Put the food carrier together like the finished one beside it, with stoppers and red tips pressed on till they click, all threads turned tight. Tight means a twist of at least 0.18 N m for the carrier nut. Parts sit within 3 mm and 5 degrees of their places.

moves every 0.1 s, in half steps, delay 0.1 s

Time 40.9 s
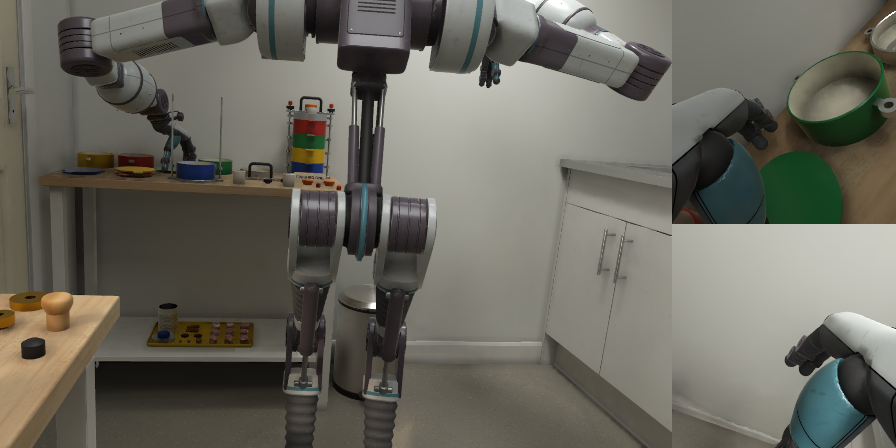C512 R622467710500600501500499600119t521486652i530630654m506630655e682464599 L366556728501600509476509403119t521529642i530356645m505365652e349475589

L498402500500498500500t501497502i500503502
L484396488498494500500t502497502i500503502
L469406475498488500500t499497501
L444438457498480500500t499498501
L427474442498472500500
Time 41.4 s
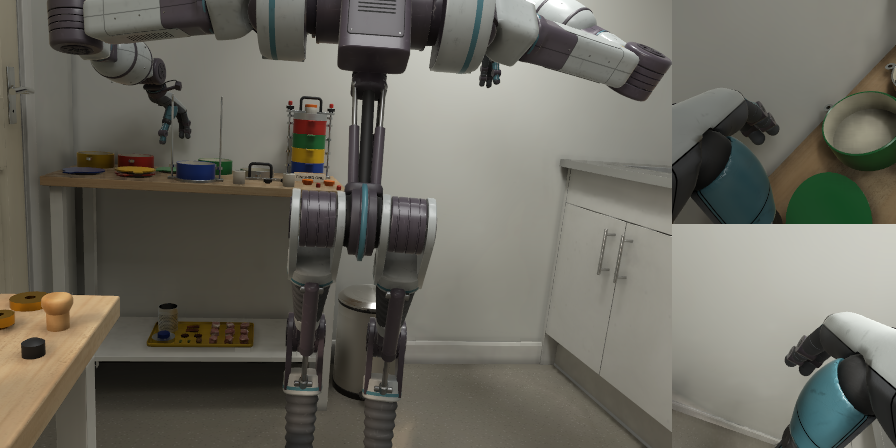C512 R622467710500600501500499600119t521486652i530630654m506630655e682464599 L361532724500600508482508402119t523524646i530361648m505360648e346463584

L418504434498468498500
L415520434500468498500
L415528434500468500500
L416526436498468500500
L418526436498468500500
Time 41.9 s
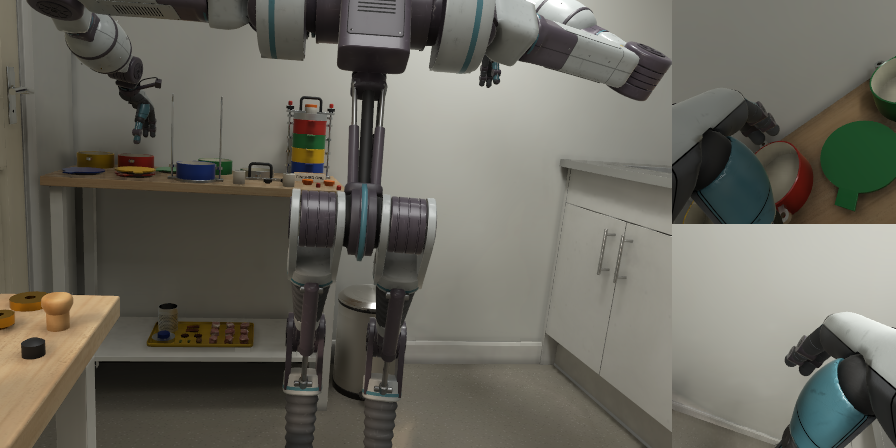C512 R622467710500600501500499600119t521486652i530630654m506630655e682464599 L340534707498600508510508401119t522524646i530361648m505360648e343445571

L416526434498468500500e502456472
L415526434500468500500e502468472
L414526435500468500500e503470478
L418528436498468502500e504472484
L423526440498470502500e503478486
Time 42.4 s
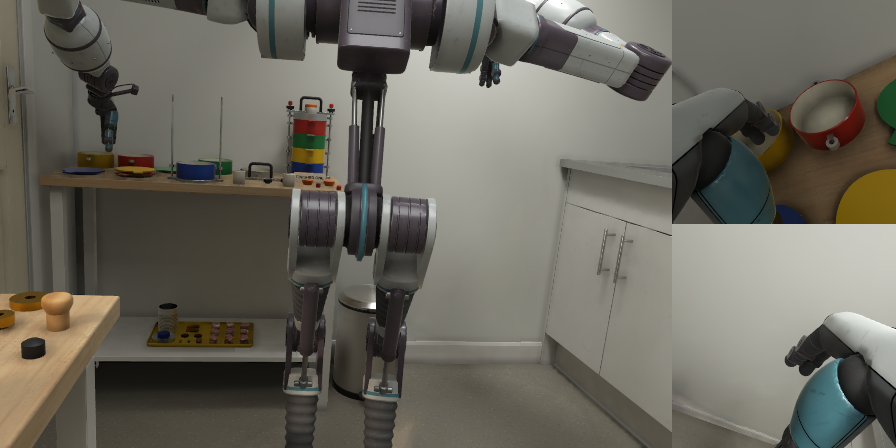C512 R622467709500600501500499600119t521486652i530630654m506630655e682464599 L315542689497600506541507409119t522524646i530361648m505360648e344432563

L443528454500478502500e500496490
L463528471500488502500
L484520488500494500500
hold
hold
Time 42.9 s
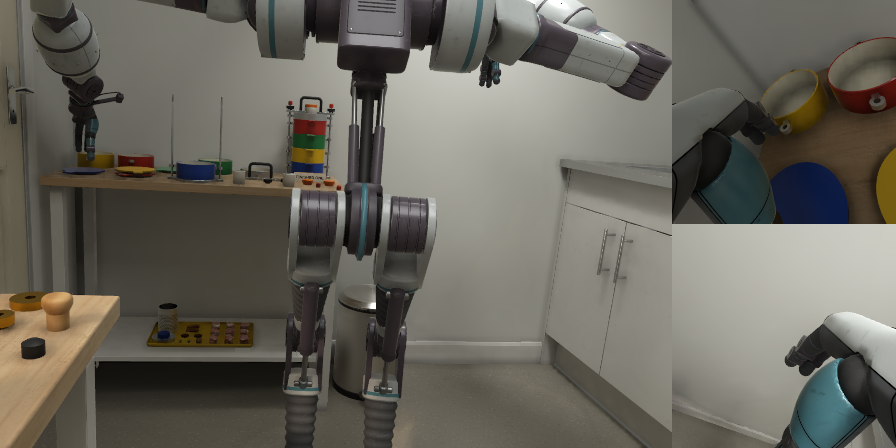C512 R622467710500600501500499600119t521486652i530630654m506630655e682464599 L307547682497600506551507414119t522524646i530361648m505360648e344432562

hold
L495514503498500502500
L491528504
L493542505
L495544503
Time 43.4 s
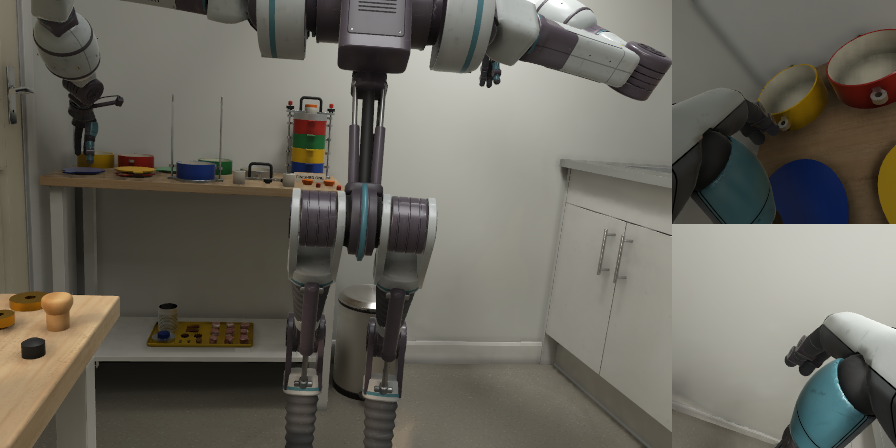C512 R622467710500600501500499600119t521486652i530630654m506630655e682464599 L305551682496600505551506414119t522524646i530361648m505360648e343436564

L500544502
L500536500
L500522500
hold
hold
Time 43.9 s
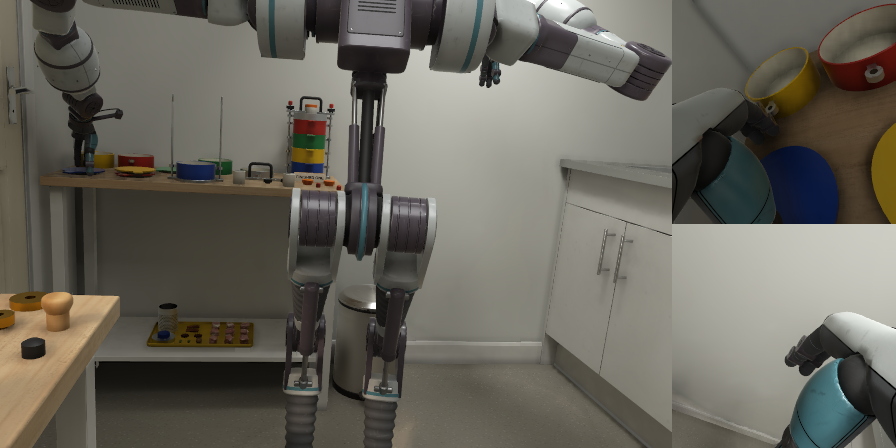C512 R622467710500600501500499600119t521486652i530630654m506630655e682464599 L305559683496600505551506414119t522524646i530361648m505360648e343440566

Lt500499501m500506504
Lm500513503
Lm500514503
Lm500514502
Lm500512501
L500502500m500512501
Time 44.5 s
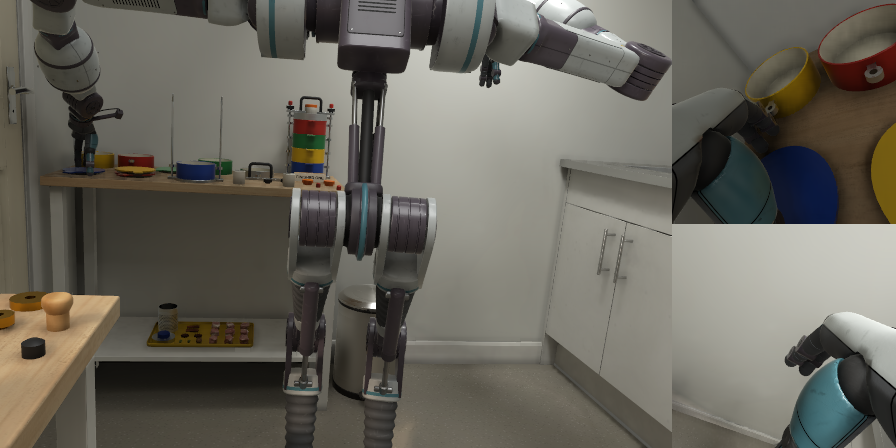C512 R622467710500600501500499600119t521486652i530630654m506630655e682464599 L305559683496600505551506414119t522524647i530361648m505375652e343440566

Lm500511501
Lm500510501
Lm500510501
Lt500499500m500510501
hold
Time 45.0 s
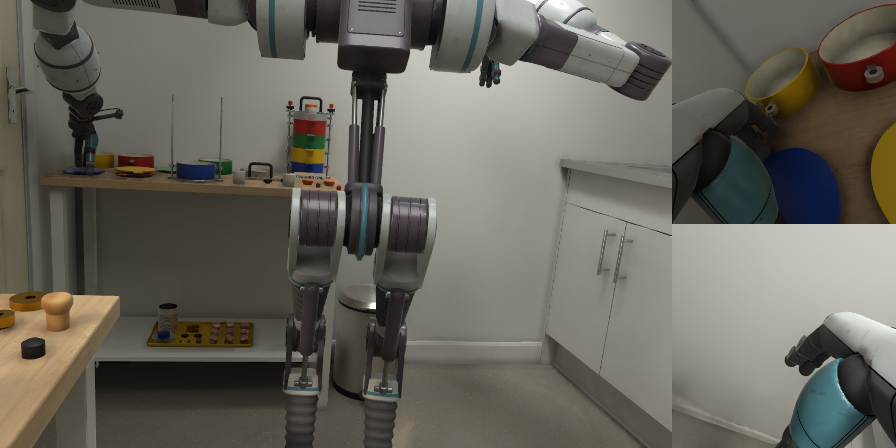C512 R622467710500600501500499600119t521486652i530630654m506630655e682464599 L305559683496600505551506414119t522525646i530361648m505388654e343440566

Lt499497501
hold
hold
Lt499496501
L500500500
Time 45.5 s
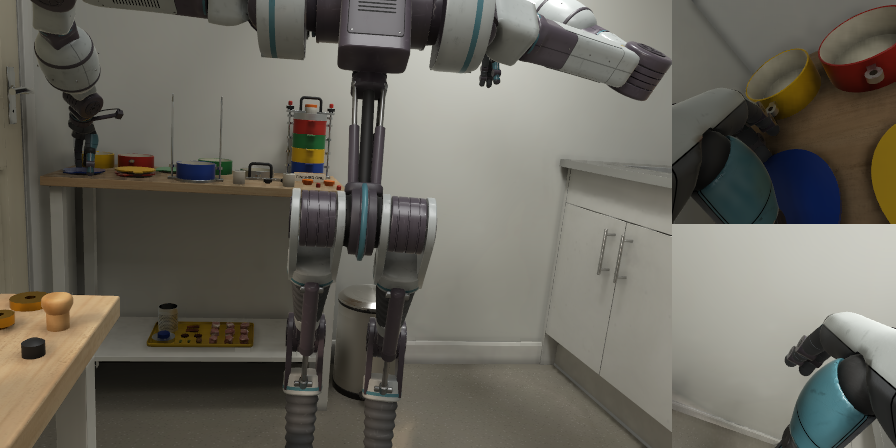C512 R622467710500600501500499600119t521486652i530630654m506630655e682464599 L305558683495600505551507414119t522525646i530361648m505389655e343440566

L500496500
L500490500
L500478500
L502458498500498500500
L510438500
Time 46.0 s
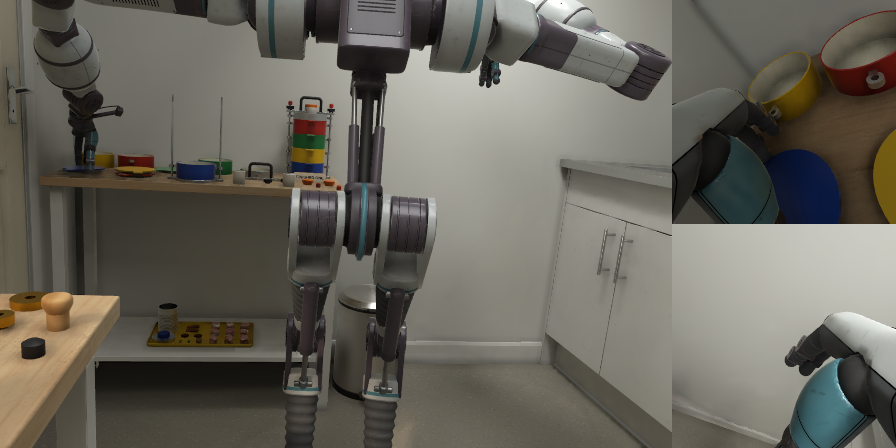C512 R622467710500600501500499600119t521486652i530630654m506630655e682464599 L305556683496600505551506414119t522525646i530361648m505389655e343439566

L533420501500496500500
L554410504500494500500
L571408504500492500500
L577410505498492500500
L577408505498492500500
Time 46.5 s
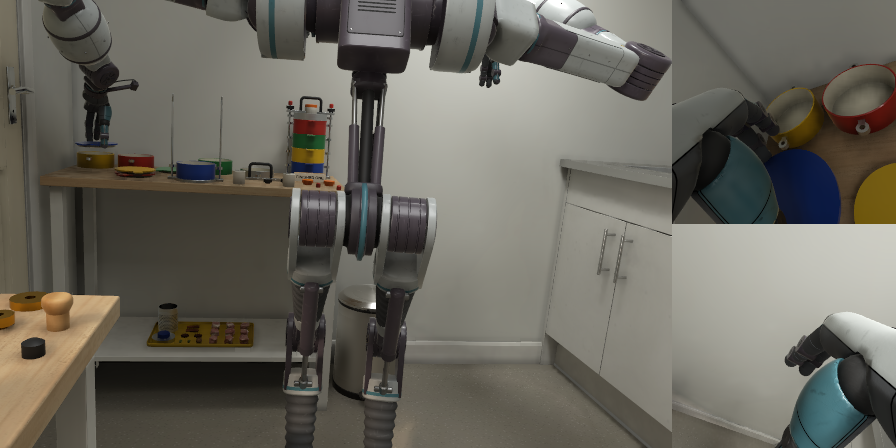C512 R622467710500600501500499600119t521486652i530630654m506630655e682464599 L317534683495600505556507417119t522525646i530361648m505389655e345427559

L575410505498492500500
L577410505500492498500e508478475
L577410505500492498500e506484481
L577410505498492498500
L575410505498490500500
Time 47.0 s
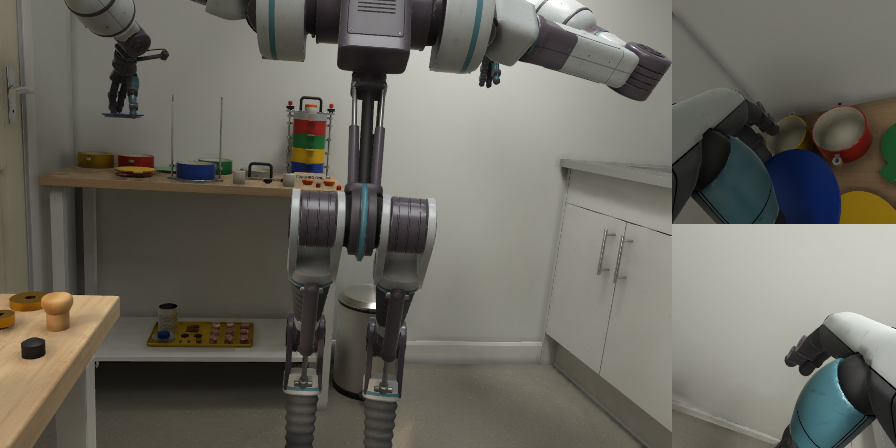C512 R622467710500600501500499600119t521486652i530630654m506630655e682464600 L337511684494600505562507422119t522525646i530361648m505389655e347419553

L576412507498490500500
L576412507500492500500
L578412507498492498500
L581416506498492498500
L590428508498490500500
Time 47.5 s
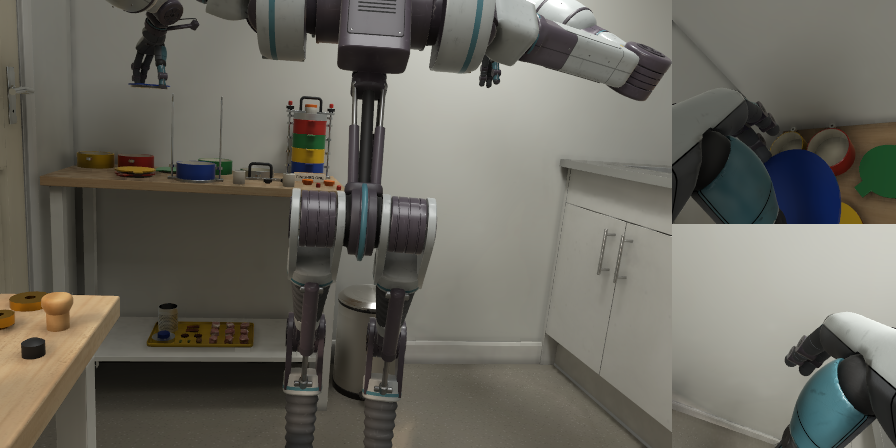C512 R622467710500600501500499600119t521486652i530630654m506630655e682464599 L359486686494600504569507428119t522525646i530361648m505389655e347418554

L599446508500490500500
L599474508498490500500
L592494509498490500500
L584518509498490500500
L572552506498490500500
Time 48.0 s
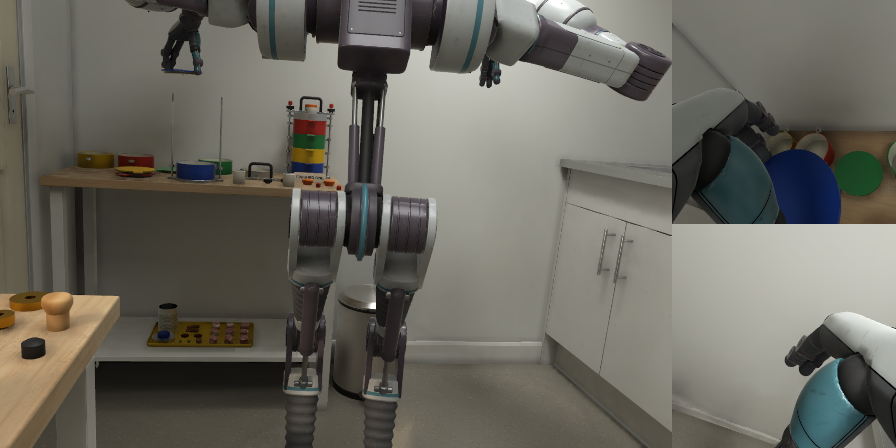C512 R622467710500600501500499600119t521486652i530630654m506630655e682464599 L381478687494600504575508434119t522525646i530361648m505389655e344434566

L556586505e507604561
L532608503498496500500e503558523
L512616501e500522500
L502616500e499508494
L500620500e499518494
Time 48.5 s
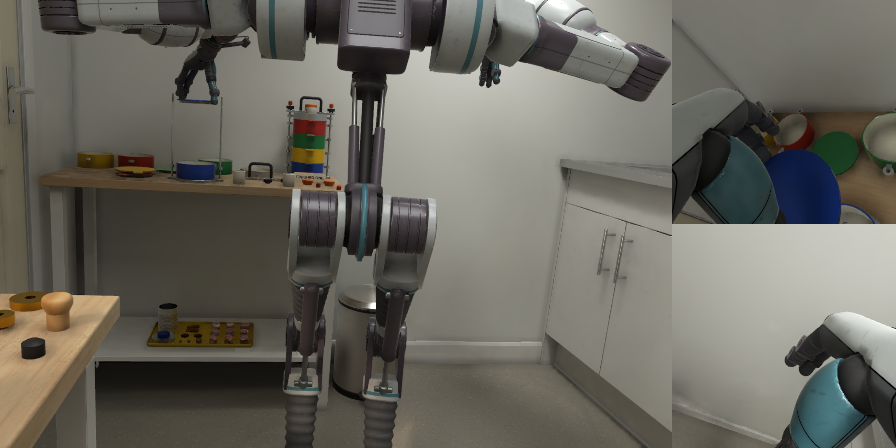C512 R622467710500600501500499600119t521486652i530630654m506630655e682465600 L390505688493600503578507437119t522525646i530361648m505389655e344455578

L500620500e502528498
L500620500e504538501
L500616500e504546499
L500606500
L500584500
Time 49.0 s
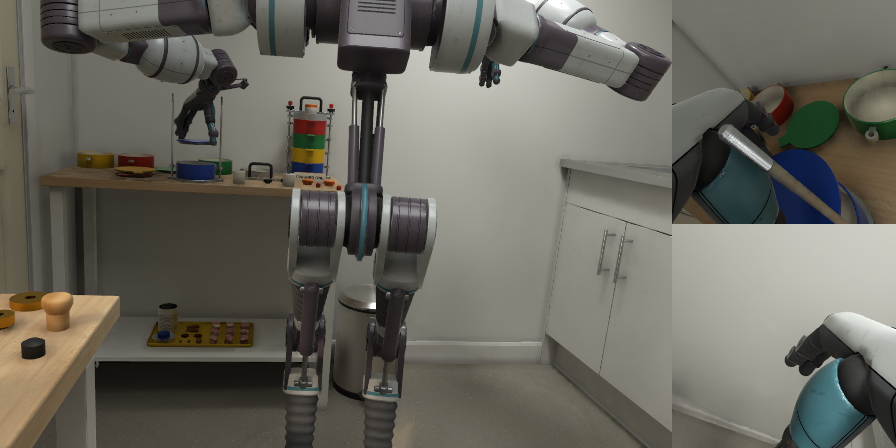C512 R622467710500600501500499600119t521486652i530630654m506630655e682464599 L390535688494600503578507437119t522525646i530361648m505389655e345466578

L500556500
L500526500
hold
hold
L500504500500502502500
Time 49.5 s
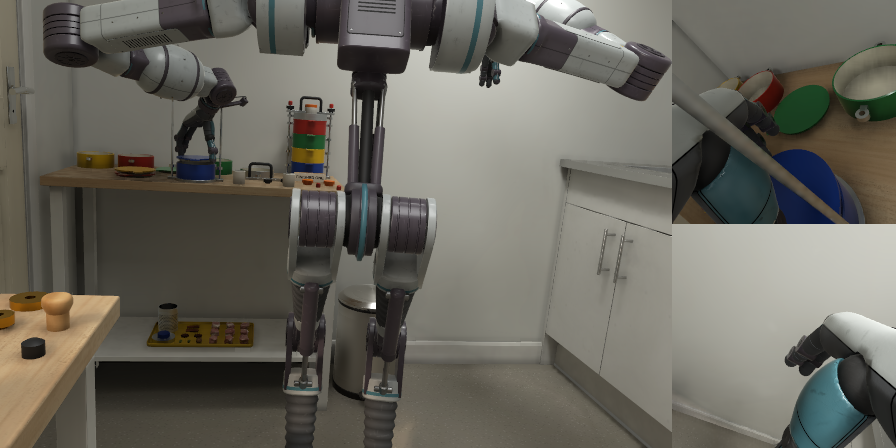C512 R622467710500600501500499600119t521486652i530630654m506630655e682464599 L390543688494600503578507437119t522525646i530361648m505389655e346470578

L500512502499502506500
L500518502499502504500
L502518500
L500510500
hold
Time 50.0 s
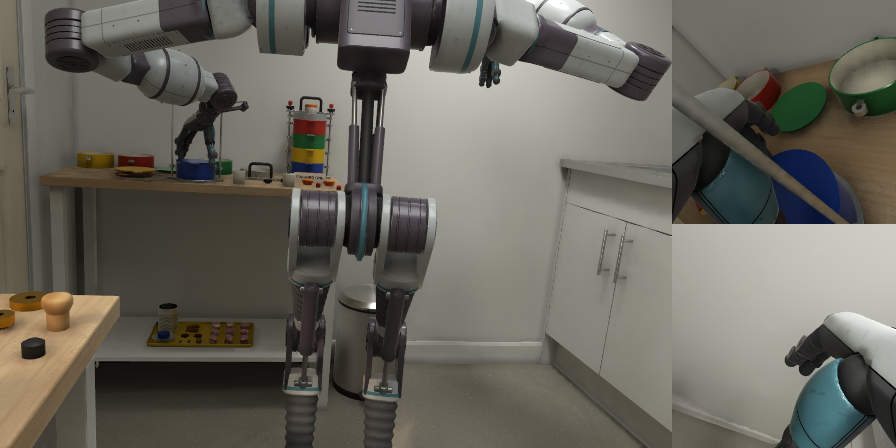C512 R622467710500600501500499600119t521486652i530630654m506630655e682464599 L390546688491600503577508436119t522525646i530361648m505389655e347473578

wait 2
L500502500t499498501i500502501m501500500
L503506497i500505503
L508512494i500508505
L510518492i500510505m500500499
L510516494i500512504
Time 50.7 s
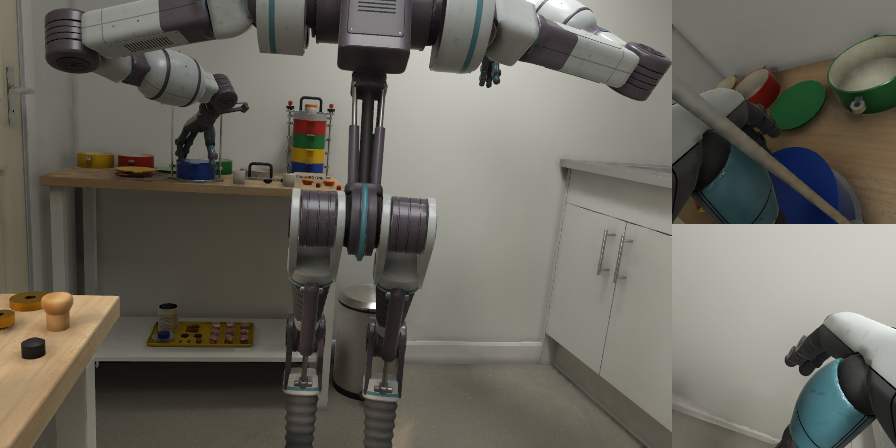C512 R622467710500600501500499600119t521486652i530630654m506630655e682464599 L391547687491600503577508436119t522525646i530365651m506386655e347473578

L510514494i500512502m500500499
L508514494i500509500m500501500
L506516493i500508500m500501501
L503516497m500501501
L502516498t500494502i500504501m500503500
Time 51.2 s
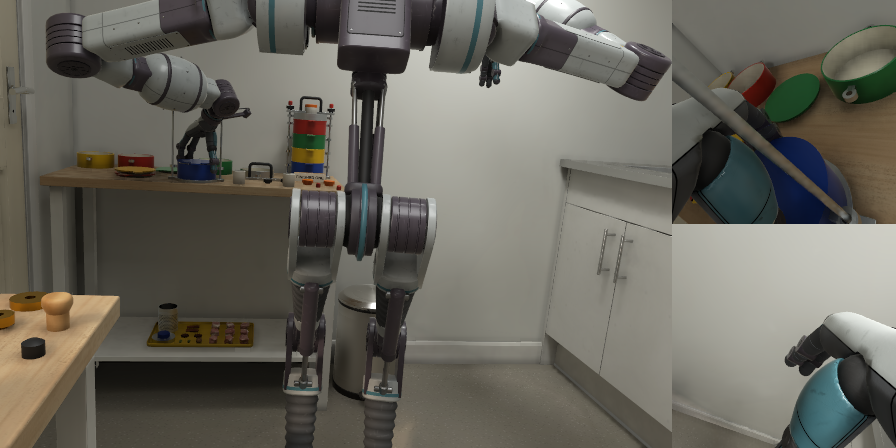C512 R622467710500600501500499600119t521486652i530630654m506630655e682464599 L393551686491600503576509436119t521523646i530382654m506382654e347476578

L502518498t500480506i500513502m500509500
L500518498t501466507i499523501m500513499
L500518498t501465506i499527501m501515500
L498518500i499528501m501517500
Lt500471504i499529501m501518499
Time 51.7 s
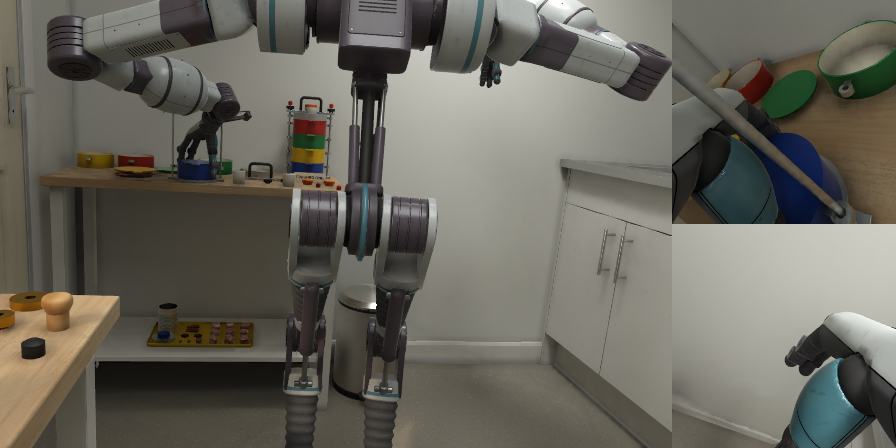C512 R623467709500600501500499600119t521486652i530630654m506630655e682464599 L393553686491600503576509436113t522514650i530381654m505381654e348477578

Lt500468504i499527502m501516500
hold
hold
hold
hold
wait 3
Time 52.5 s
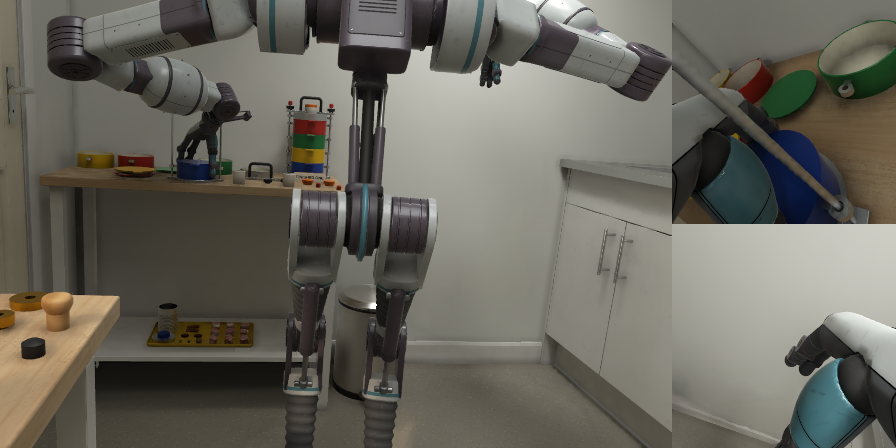C512 R622467709500600501500499600119t521486652i530630654m506630655e682464599 L393553686491600503577509436115t523511652i531375653m505377654e348477578

L498518500
hold
hold
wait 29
L498500500t499483503i499522504m500514501
L498500498t500496501i500505502m500503501
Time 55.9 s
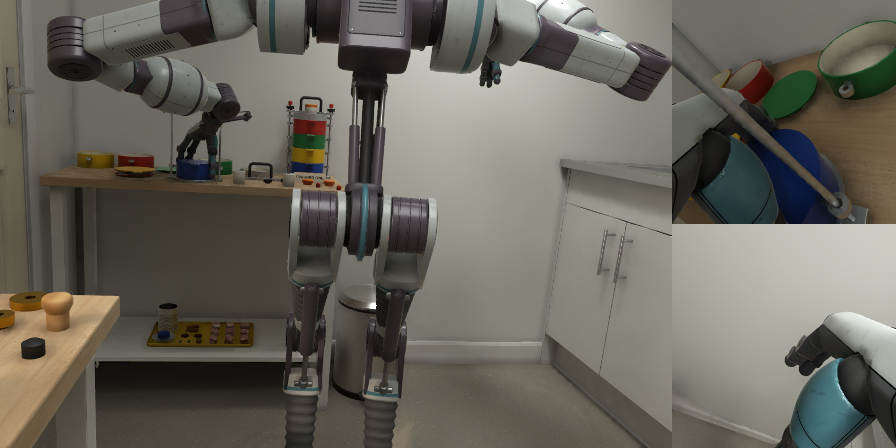C512 R622467709500600501500499600119t521486652i530630654m506630655e682464599 L393553686491600503576509436115t523510652i531374652m505375654e348477578

Lt499500500i500500501m500499500
L500498498t500499500i500501500
L500474500t500500501i499502501
L497446503m501500500
L486414507t500502500i499498500m500497500
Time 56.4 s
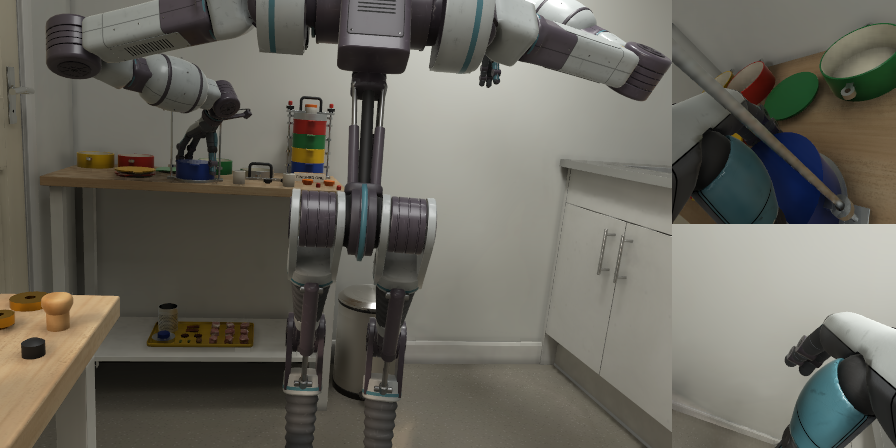C512 R622467710500600501500499600119t521486652i530630654m506630655e682464599 L393547686491600503577509436119t523514652i531372653m505373654e347474578

L475398509t499503499i500496500m500493499
L464390514498498500500t499506497i500493498m500490496
L457394519t498508496i500494497m500490495
L452396520498498500500t499507496i499493496m500491494
L452394520t499504497
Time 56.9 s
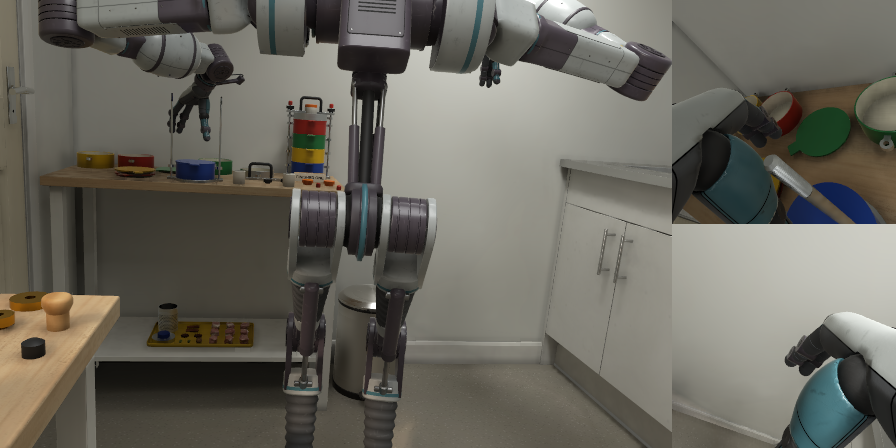C512 R622467710500600501500499600119t521486652i530630654m506630655e682464599 L385523689491600502577508437119t522521649i531365651m505362650e344460577

L452394520498498502500i499497498m500498499
L452396520m500501501
L450398520500498500500
L444402522500498500500
L430418529498496500500
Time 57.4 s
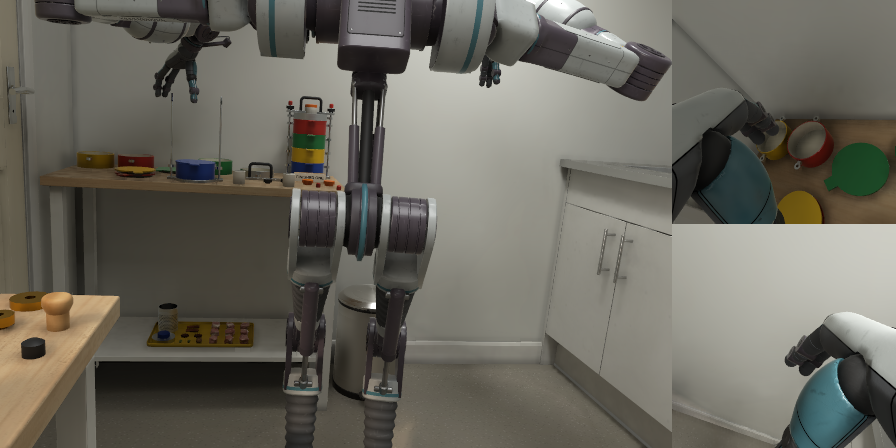C512 R622467710500600501500499600119t521486652i530630654m506630655e682464599 L371493695492600501578507438119t521524646i530360648m505360649e343448575

L416442536
L405484540498496500500
L401520541498496502500
L405552540498496502500e503524515
L410568537500496502500e503522513
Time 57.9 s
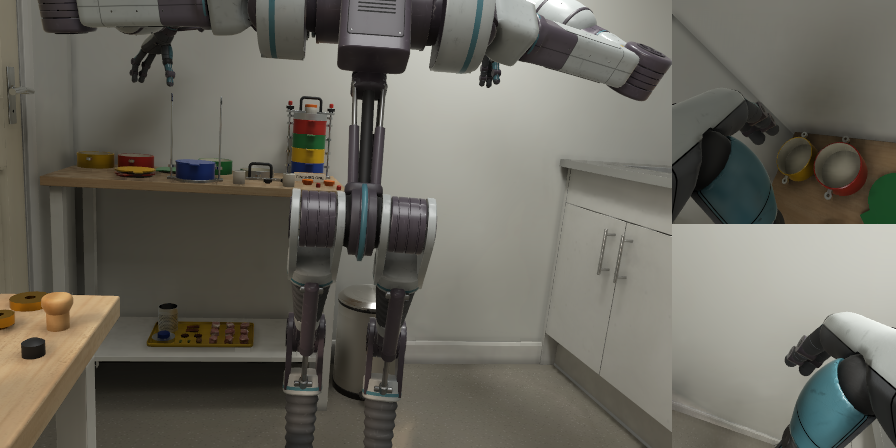C512 R622467710500600501500499600119t521486652i530630654m506630655e682464599 L347491705493600497580504441119t521524646i530360648m505360649e344455579

L414576534502496502500e505534513
L417580532500496502500e507542516
L416580534500496502500e509546523
L416578536
L416578536500496502500
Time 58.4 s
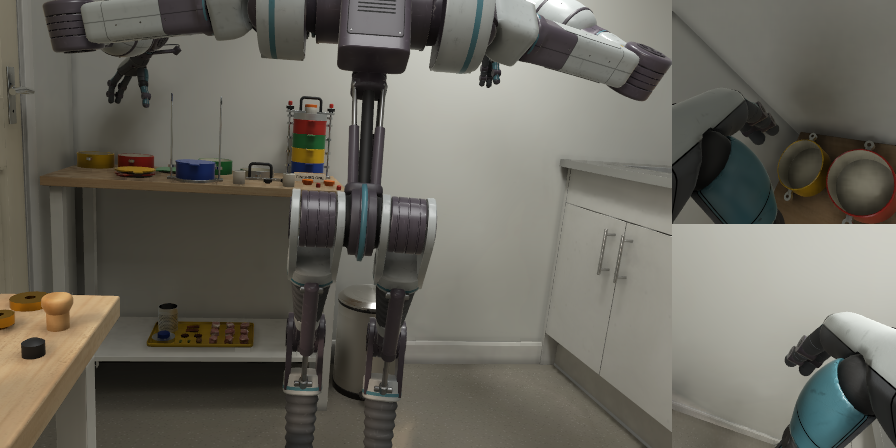C512 R622467710500600501500499600119t521486652i530630654m506630655e682464599 L325510714493600496582503443119t521524646i530360648m505360649e346466585

L416578534
L416580534499496504500
L414580534
L416578534499496504500
L421574531
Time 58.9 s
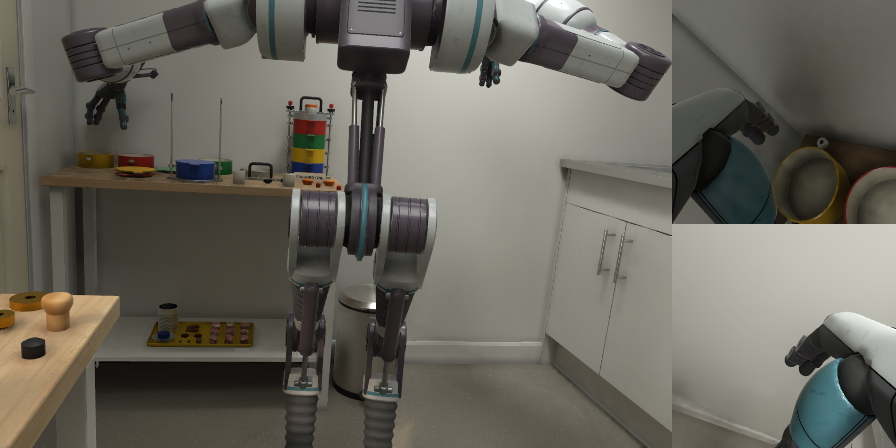C512 R622467710500600501500499600119t521486652i530630654m506630655e682464599 L303529722493600494584502446119t521524646i530360648m505360649e353481598

L443566524
L464552514502498502500
L484530507
hold
hold
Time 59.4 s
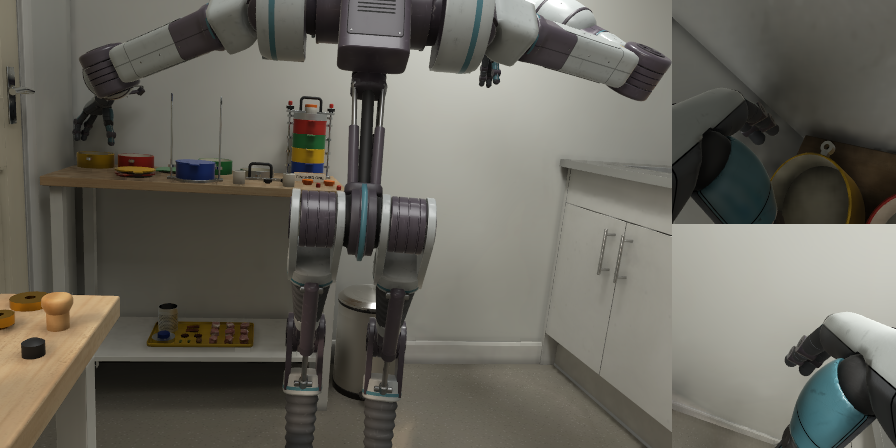C512 R622467710500600501500499600119t521486652i530630654m506630655e682464599 L295540726493600494585502447119t521524646i530360648m505360649e357486605

hold
L500518500t500498501i500503501m500502501
L500534500t500497501m500501500
L500546500t500488504i500508503m500504501
L500546500502500502500t500498501i500501501m500502501
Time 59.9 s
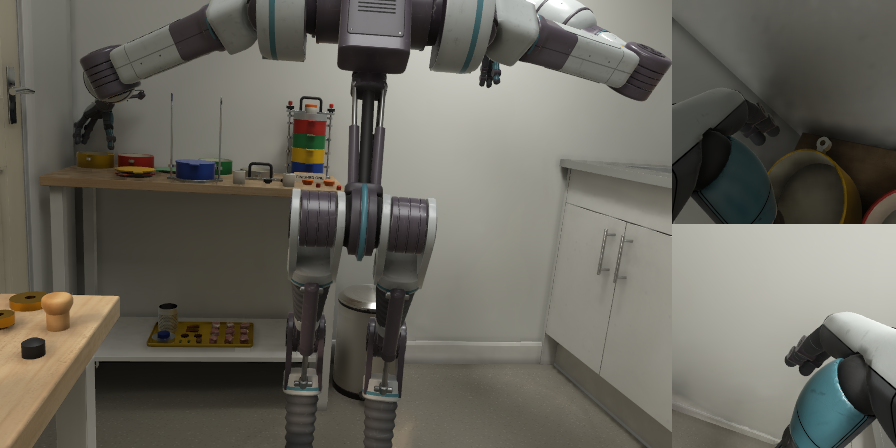C512 R622467710500600501500499600119t521486652i530630654m506630655e682464599 L295544726493600494585503447119t521522647i529363649m505361649e358487605

L500544500t500493502i500503501m500502501
L500538500t500487503i500507502m500505501e504508501
L500522500t500503499i500498500m500499500
Lt500498501i500502501m500501501
Lt500510497i501494498m500497500
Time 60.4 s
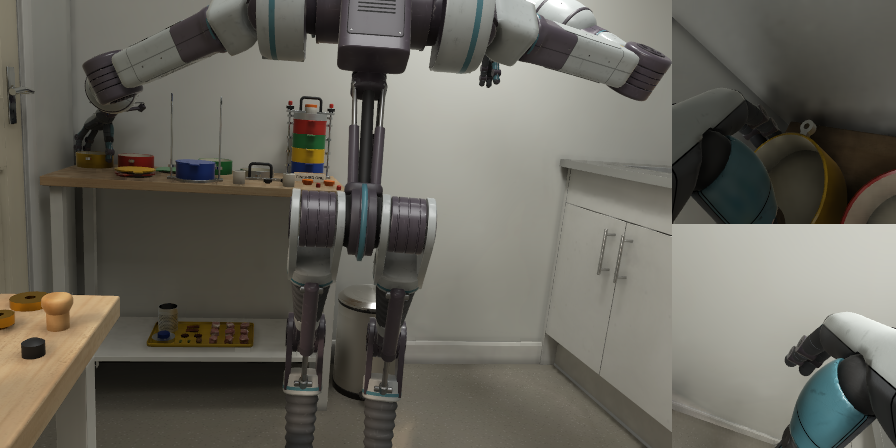C512 R622467710500600501500499600119t521486652i530630654m506630655e682464599 L295553726492599494585504447119t521513650i529367651m505365651e359490605

hold
Lt500504500i500498500m500500501
Lt501497503i500504503m500505503
Lt501492504i500508504m500509503
Lt500489504i500511504m500511503
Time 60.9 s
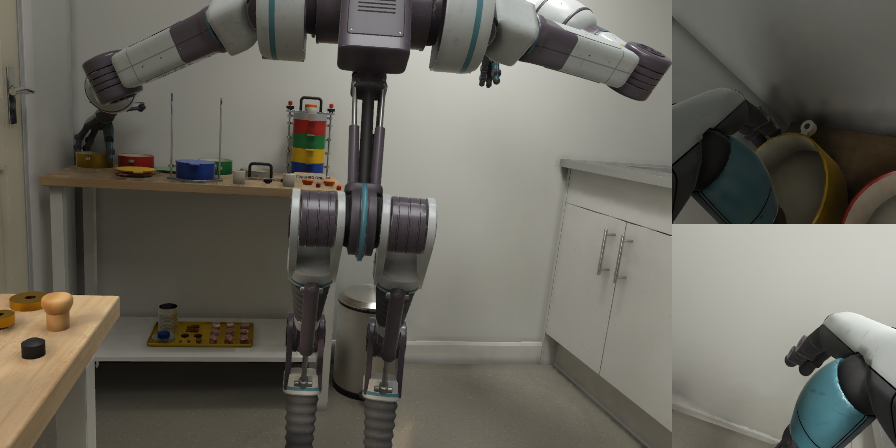C512 R622467710500600501500499600119t521486652i530630654m506630655e682464599 L295553726492599494585504447119t521518650i530366652m505366653e359490605

Lt500489502i500511502m500511501
Lt500499500i500498499m500506500
Lt500496501i500500501m500503500
Lt500487504i500505503m501505501
Lt500476505i499514504m501508501
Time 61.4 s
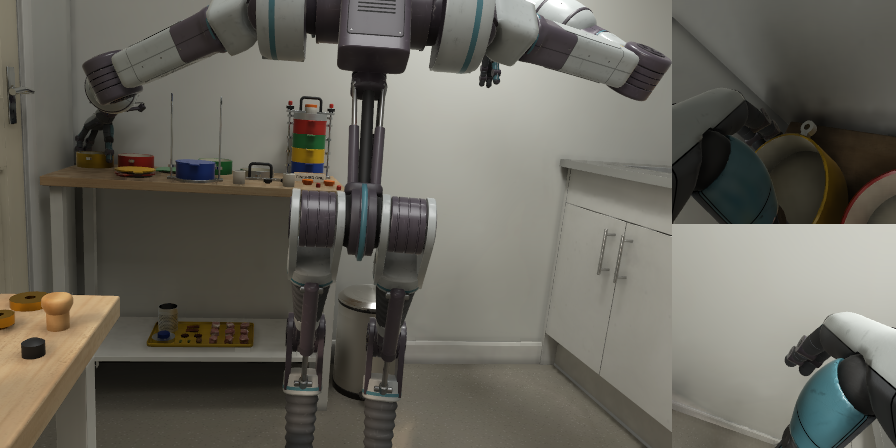C512 R622467710500600501500499600119t521486652i530630654m506630655e682464599 L295553726492599494585504447119t522512652i530371653m505375654e359490605

Lt500474505i499516504m501510501
hold
Lt500475505i499515504
Lt500474505m500508501
Li499514503m500508500
hold
L500498500
L500490500
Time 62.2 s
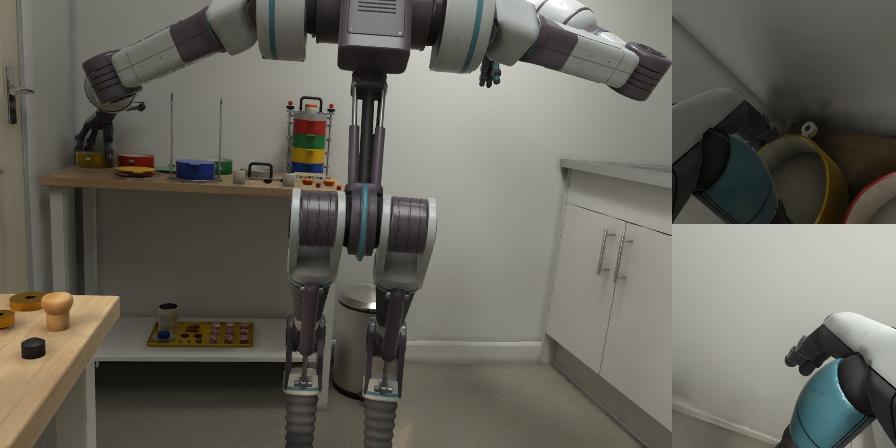C512 R622467710500600501500499600119t521486652i530630654m506630655e682464599 L295552726491599495585505447119t522513652i530371654m505376655e359490605

L500468500
L502442498
L509412496500504498500
L518394492500508498500
L535390483500516498500
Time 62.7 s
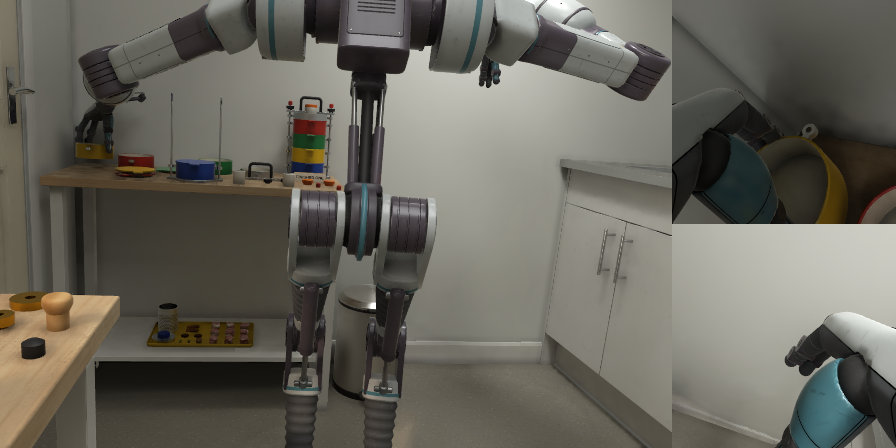C512 R622467710500600501500499600119t521486652i530630654m506630655e682464599 L296539725492600495584504445119t521513652i530372654m505376655e355484602

L553400475498524498500
L567412468498530498500e463432428
L578422464500536498500e462418422
L584428464501538496500e467406421
L588430463499540496500
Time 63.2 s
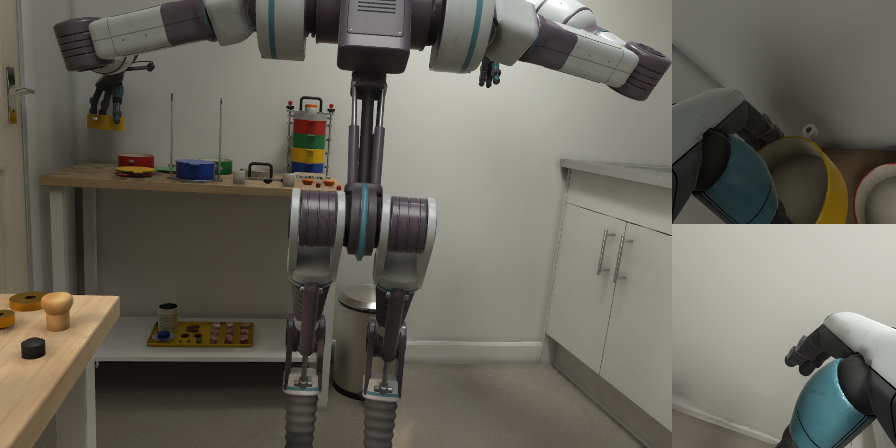C512 R622467710500600501500499600119t521486652i530630654m506630655e682464599 L309518719491600497570504429119t521513652i531372654m505376655e348471588

L588430463499540496500
L590432463499540496500
L591430461499540496500
L589430461501540496500
L587430460501540496500
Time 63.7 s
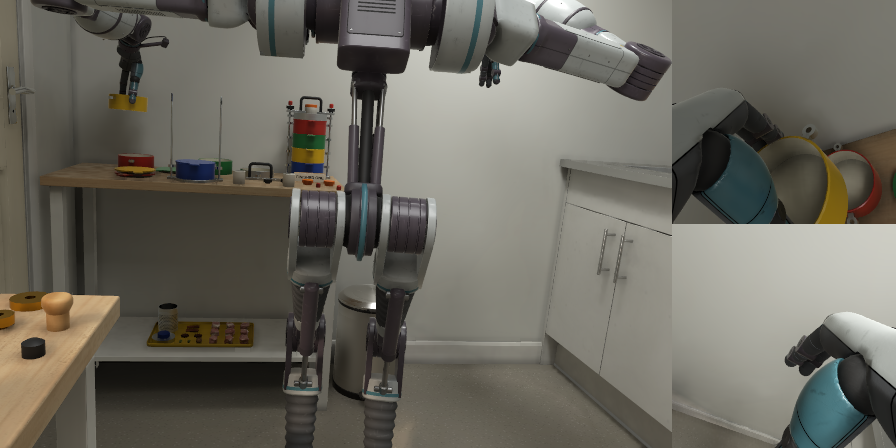C512 R622467710500600501500499600119t521486652i530630654m506630655e682464599 L334498709491600499538503407119t521513652i531372654m505376655e344432569

L586432462501540496500
L588436463499540496500
L588442463499540496500
L588452463500540498500
L586462462500540498500t501472505i498512503m502507500
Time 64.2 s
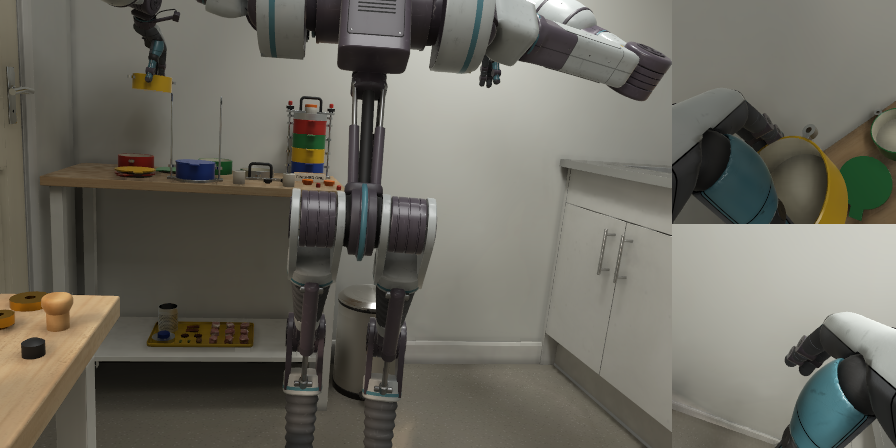C512 R622467710500600501500499600119t521486652i530630654m506630655e682464599 L357482699492600503503503400119t521513652i531372654m505376655e348414558

L589476461500540498500
L588488463500540498500
L588502463500540500500
L588514463500540500500
L586524464500540500500
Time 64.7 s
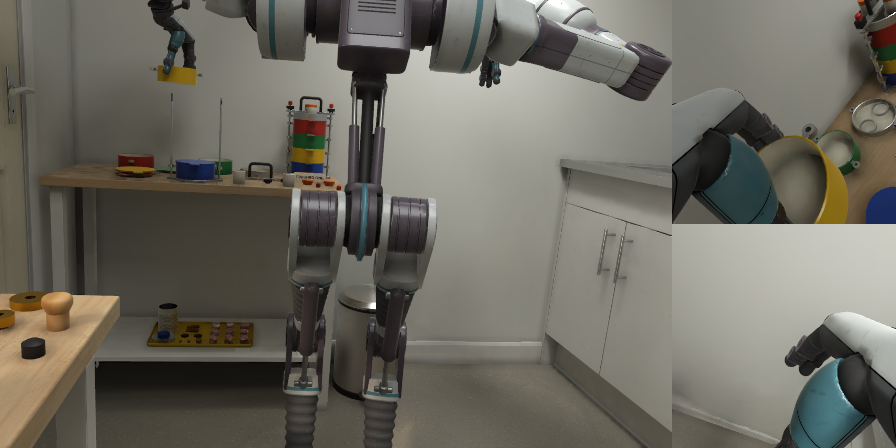C512 R622467710500600501500499600119t521486652i530630654m506630655e682464599 L377479690493600506471504404118t522512652i530372654m506376655e349412552

L579534467498536500500
L552544479498524498500
L525548491498512498500
L504532499
hold
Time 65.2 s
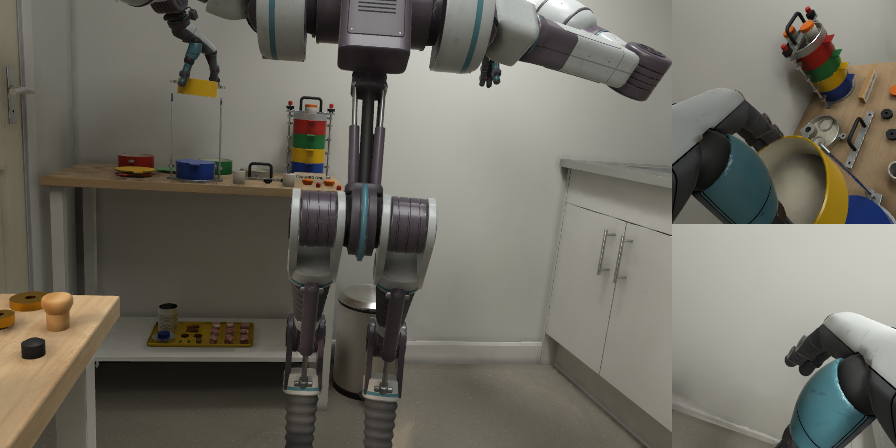C512 R622467710500600501500499600119t521486652i530630654m506630655e682464599 L393488683494600507448503414117t522512653i530372654m506376655e348416552

L500500500
hold
hold
L500500500
L498502500
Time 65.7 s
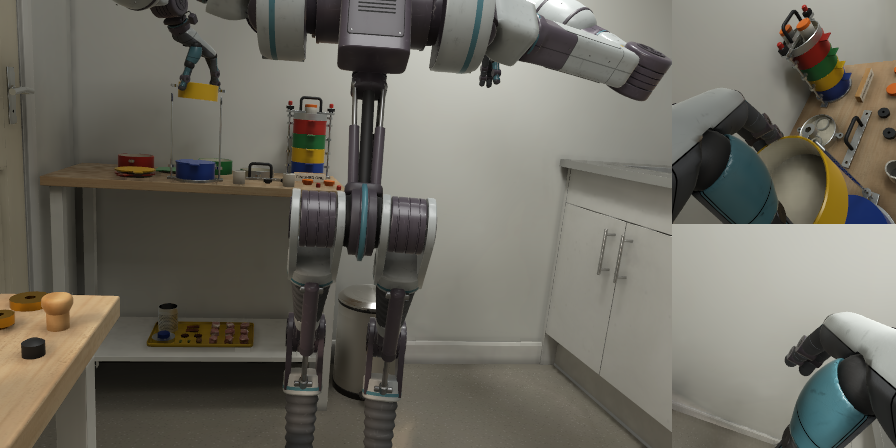C512 R622467710500600501500499600119t521486652i530630654m506630655e682464599 L393489684495600507448503415117t522511653i530372654m506376655e347417552

L498506500503500497500
L496510501503500495500
L496510501503502495500
L496510501
L498508500500500498500
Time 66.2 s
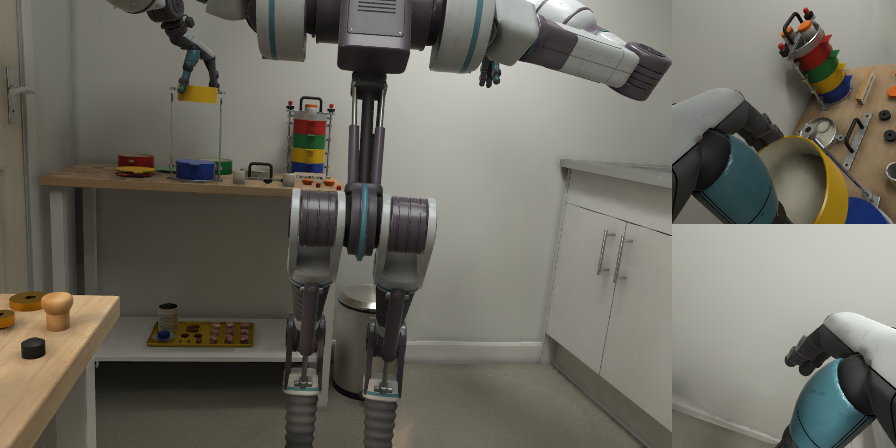C512 R622467710500600501500499600119t521486652i530630654m506630655e682464599 L393492684498600509447506415117t522511653i530372654m506376655e347417552

L498506500
L500504500
L500504500
L500506500
L500510500
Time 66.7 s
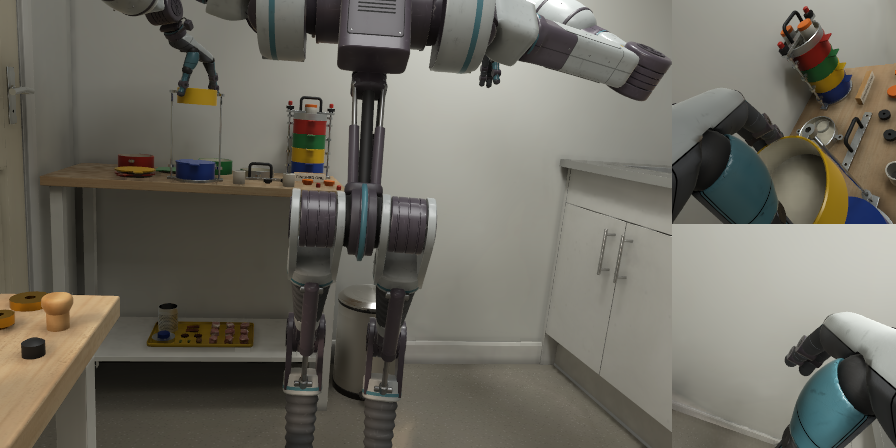C512 R622467710500600501500499600119t521486652i530630654m506630655e682464599 L392493684498600509448507415117t522511653i530372654m506376655e347418552

L500512498i499512503m500508500
L500510498
L500504500
hold
hold
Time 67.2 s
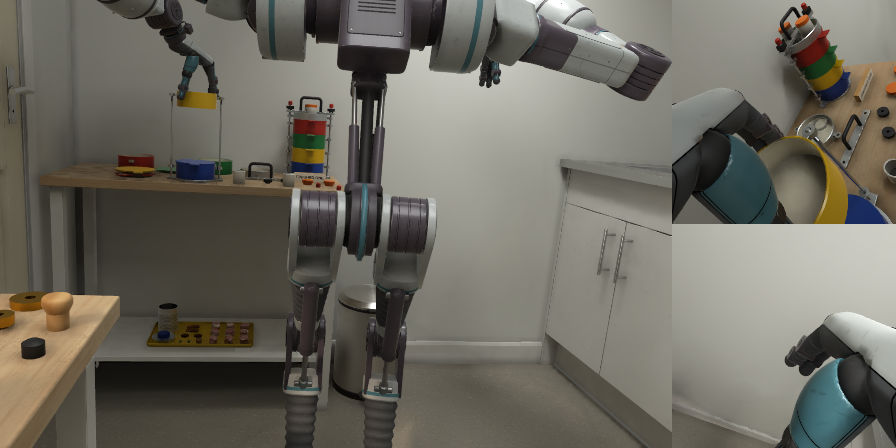C512 R622467710500600501500499600119t521486652i530630654m506630655e682464599 L392496684498600509448507415117t522511653i530372654m505376655e347418552

L500520500
L500544500
L500562500
L500566500
L500570500500500500500
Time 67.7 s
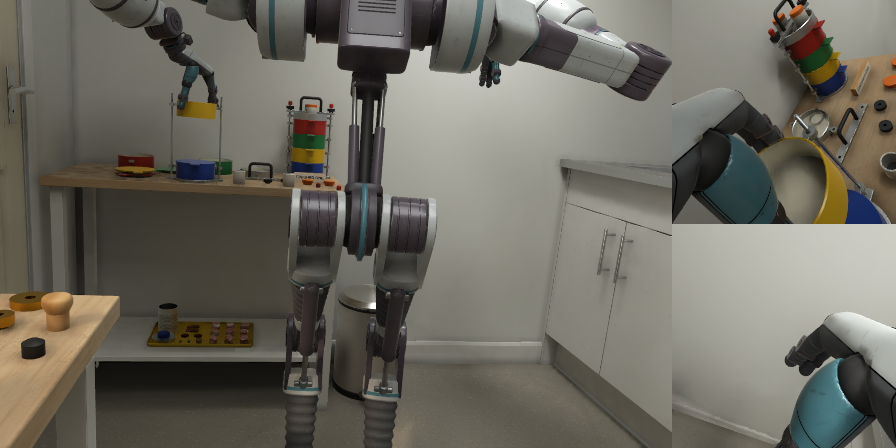C512 R622467710500600501500499600119t521486652i530630654m506630655e682464599 L392505684499600509448507415116t522511653i530373654m505375655e347419554

L500568502
L500568502
L500570500
L500568502t499474505
L500568502500500498500
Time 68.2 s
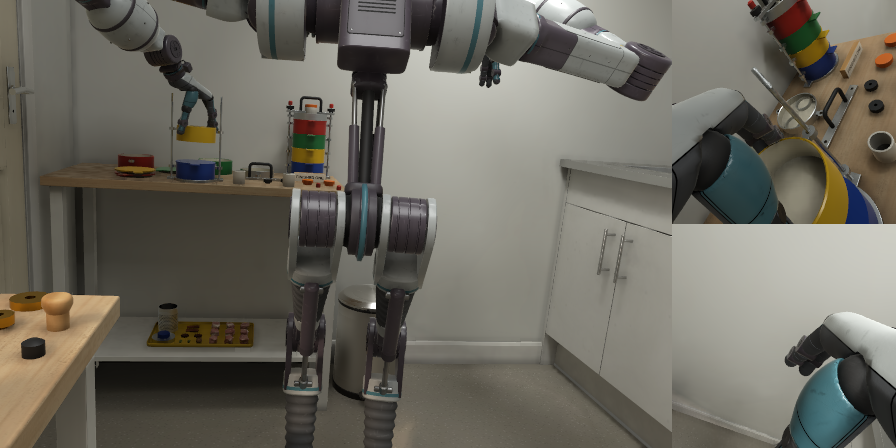C512 R622467710500600501500499600119t521486652i530630654m506630655e682464599 L392525684499600509448507415116t522511653i530373654m505375655e345426560

L502562502
L500554500
L500538500
L500522500
L500510502
